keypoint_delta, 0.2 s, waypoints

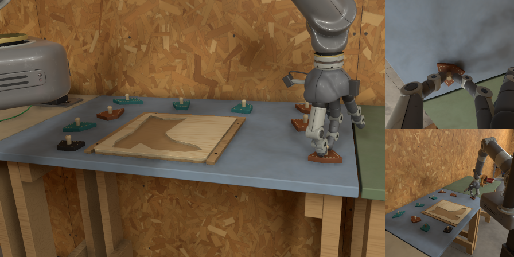R 284 328 849, 4 100 5, 67 -6 74, 13, tips 0 -20 175, 30 125 157, 0 16 178, -30 125 157. Base. Camera 366, -1 31 95, 100 5 0

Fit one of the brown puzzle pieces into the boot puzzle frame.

R500500500503500503497501497t500500499i500501500m500499499r500501500 B500500500
